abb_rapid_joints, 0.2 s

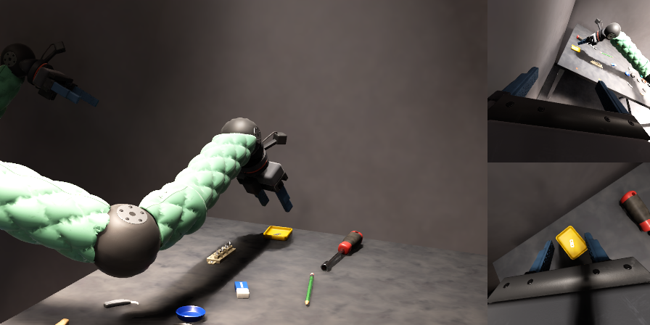R joints 65 39 -57 85 -128 67 25, 1020 -249 82, 61 16 -77, 25 -97 0, 59. L joints 35 30 -4 123 -111 83 3, 750 215 270, 57 -70 -42, -71 -68 17, 110. Torso joints 627. Camera -70 -1693 517, 56 81 -19, 83 -56 4
T_ROB_R: MoveAbsJ [64.8,38.8,-57.3,85.4,-127.7,67.3,25.5], vmax, fine, tool0;
T_ROB_R: g_MoveTo 59.2;
T_ROB_L: MoveAbsJ [35.4,30.0,-4.5,122.9,-111.2,82.6,3.0], vmax, fine, tool0;
T_ROB_L: g_MoveTo 110.0;
Set_torso [627.1];

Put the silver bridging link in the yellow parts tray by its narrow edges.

T_ROB_R: MoveAbsJ [65.9,39.8,-56.7,87.4,-126.8,69.4,26.0], vmax, fine, tool0;
T_ROB_R: g_MoveTo 67.2;
